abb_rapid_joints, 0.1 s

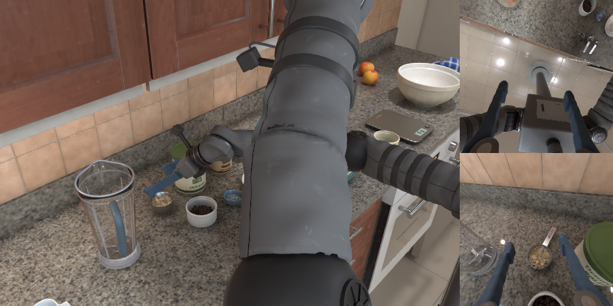R joints 83 19 -82 55 -132 52 13, 864 -100 1018, 73 24 -64, 31 -95 0, 99. L joints 154 31 -98 92 -91 145 -169, 315 129 1407, 0 0 -100, 0 -100 0, 124. Camera 114 583 1767, 49 -67 -55, -81 -59 0
T_ROB_R: MoveAbsJ [83.1,18.7,-82.0,55.2,-132.1,51.5,12.8], vmax, fine, tool0;
T_ROB_R: g_MoveTo 99.0;
T_ROB_L: MoveAbsJ [153.6,30.8,-98.0,91.9,-90.8,145.3,-169.2], vmax, fine, tool0;
T_ROB_L: g_MoveTo 124.0;

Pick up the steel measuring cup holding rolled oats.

T_ROB_R: MoveAbsJ [82.8,18.6,-82.0,55.1,-132.3,51.2,13.0], vmax, fine, tool0;
